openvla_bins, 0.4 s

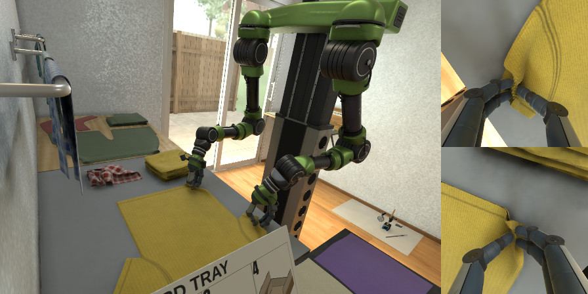R -119 172 1030, -13 93 35, 43 -27 86, 2, tips 0 -10 145, 12 10 146, -12 8 147. L 140 276 848, -12 92 36, -98 -6 -18, 6, tips 0 12 145, 12 -11 147, -12 -11 146. Base. Camera 1382, 12 -93 -36

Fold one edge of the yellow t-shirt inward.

128 128 127 128 128 128 0 128 126 128 128 125 128 128 129 129 126 128 128 128 128 128 1 128 124 128 128 132 128 128 133 128 128 128 128
